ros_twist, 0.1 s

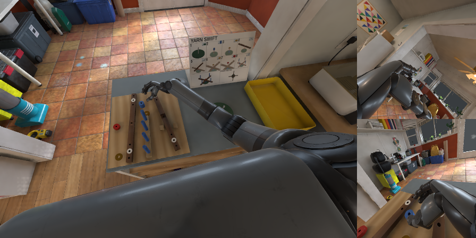R 627 56 97, -18 77 -61, 97 22 0, 44, tips 17 16 124, 26 77 125, 6 77 125, -13 40 67. L 437 460 693, 99 -13 1, -13 -96 -24, 96, tips 17 13 122, 29 -106 123, 6 -107 125, -18 -107 121. Base. Head -13 62. Camera 113 -15 697, 46 -11 -88, -23 -97 0

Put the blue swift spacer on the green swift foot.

right_twist: {linear: {x: -0.011, y: 0.083, z: -0.132}, angular: {x: 0.00, y: 0.00, z: 0.00}}
right_gripper: {position: 0.039}
right_thumb: {thumb_x: 0.000, thumb_y: -0.046, thumb_z: 0.010}
right_index: {index_x: 0.000, index_y: 0.007, index_z: 0.010}
right_middle: {middle_x: 0.000, middle_y: 0.014, middle_z: 0.010}
right_ring: {ring_x: 0.000, ring_y: -0.010, ring_z: 0.010}
left_twist: {linear: {x: 0.000, y: 0.000, z: 0.000}, angular: {x: 0.00, y: 0.00, z: 0.00}}
left_gripper: {position: 0.096}
left_thumb: {thumb_x: 0.000, thumb_y: 0.000, thumb_z: 0.000}
left_index: {index_x: 0.000, index_y: 0.000, index_z: 0.000}
left_middle: {middle_x: 0.000, middle_y: 0.000, middle_z: 0.000}
left_ring: {ring_x: 0.000, ring_y: 0.000, ring_z: 0.000}
cmd_vel: {linear: {x: 0.000, y: 0.000}, angular: {z: 0.00}}
head: {pan: 0.00, tilt: 0.00}
